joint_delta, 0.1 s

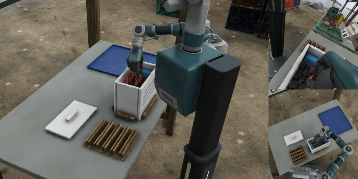R joints 80 43 -91 89 122 -83 -73, 453 -103 226, -20 -10 -97, -47 88 1, 12, tips 15 28 124, 15 66 126, 6 44 74, -10 40 66, -21 39 59. Torso joints 734. Base. Camera -558 764 1063, 63 -52 -58, -61 -79 4

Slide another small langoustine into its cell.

R472557504528480512457499t500501500i500500500m500500500r499500500l501500499 B500500500
